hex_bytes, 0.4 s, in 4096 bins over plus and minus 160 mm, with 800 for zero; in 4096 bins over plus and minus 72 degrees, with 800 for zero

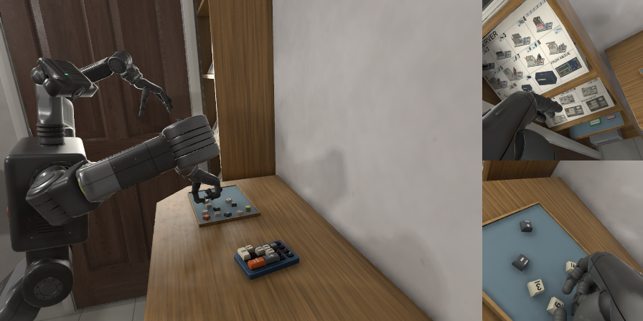R -134 424 928, 0 100 0, 87 0 49, 9, tips 17 30 107, 18 64 108, 6 44 74, -10 40 66, -22 39 59. L -354 141 1216, 0 100 0, -87 0 -49, 96, tips 15 12 123, 21 -106 124, 4 -106 125, -13 -107 122, -28 -104 102. Base. Camera 451, -1 29 96, 100 5 0

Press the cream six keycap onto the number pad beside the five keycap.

7FB80081F800800800E798008008008008008008008008008008008008008008008048037FE800800800000800800800800800800800800800800800800800800800800800800
